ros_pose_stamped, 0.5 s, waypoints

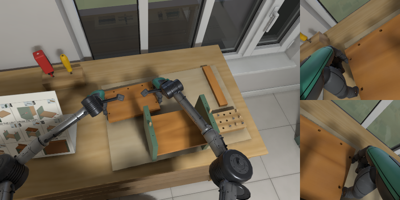R 674 -100 47, -3 8 -100, 96 28 -1, 42, tips 9 8 124, 13 87 125, 6 43 74, -10 40 66, -21 39 59. L 604 132 46, 1 -7 -100, -95 -32 1, 42, tips 11 -8 124, 12 -88 125, 6 -43 74, -10 -40 66, -22 -39 60. Base. Camera 162 -87 880, 50 2 -87, 4 -100 1
right_pose: {position: {x: 0.6744, y: -0.0995, z: 0.0470}, orientation: {x: -0.602, y: -0.798, z: -0.022, w: 0.034}}
right_gripper: {position: 0.0423}
right_thumb: {thumb_x: 0.0087, thumb_y: 0.0081, thumb_z: 0.1238}
right_index: {index_x: 0.0128, index_y: 0.0871, index_z: 0.1251}
right_middle: {middle_x: 0.0062, middle_y: 0.0435, middle_z: 0.0739}
right_ring: {ring_x: -0.0097, ring_y: 0.0401, ring_z: 0.0661}
right_little: {little_x: -0.0214, little_y: 0.0390, little_z: 0.0595}
left_pose: {position: {x: 0.6043, y: 0.1322, z: 0.0459}, orientation: {x: 0.813, y: -0.581, z: 0.026, w: 0.027}}
left_gripper: {position: 0.0422}
left_thumb: {thumb_x: 0.0107, thumb_y: -0.0085, thumb_z: 0.1239}
left_index: {index_x: 0.0122, index_y: -0.0881, index_z: 0.1247}
left_middle: {middle_x: 0.0062, middle_y: -0.0433, middle_z: 0.0744}
left_ring: {ring_x: -0.0102, ring_y: -0.0399, ring_z: 0.0664}
left_little: {little_x: -0.0217, little_y: -0.0388, little_z: 0.0598}
base: {forward: 0.0000, left: 0.0000, turn_left: 0.000}

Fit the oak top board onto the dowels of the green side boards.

right_pose: {position: {x: 0.6724, y: -0.0916, z: 0.0783}, orientation: {x: -0.600, y: -0.799, z: -0.026, w: 0.037}}
right_gripper: {position: 0.0462}
right_thumb: {thumb_x: 0.0200, thumb_y: 0.0057, thumb_z: 0.1243}
right_index: {index_x: 0.0179, index_y: 0.0891, index_z: 0.1262}
right_middle: {middle_x: 0.0062, middle_y: 0.0435, middle_z: 0.0740}
right_ring: {ring_x: -0.0098, ring_y: 0.0401, ring_z: 0.0662}
right_little: {little_x: -0.0210, little_y: 0.0391, little_z: 0.0591}
left_pose: {position: {x: 0.6054, y: 0.1246, z: 0.0778}, orientation: {x: 0.809, y: -0.587, z: 0.031, w: 0.029}}
left_gripper: {position: 0.0420}
left_thumb: {thumb_x: 0.0158, thumb_y: -0.0077, thumb_z: 0.1250}
left_index: {index_x: 0.0156, index_y: -0.0866, index_z: 0.1255}
left_middle: {middle_x: 0.0062, middle_y: -0.0433, middle_z: 0.0728}
left_ring: {ring_x: -0.0102, ring_y: -0.0408, ring_z: 0.0643}
left_little: {little_x: -0.0211, little_y: -0.0389, little_z: 0.0580}
base: {forward: 0.0003, left: 0.0004, turn_left: -0.001}
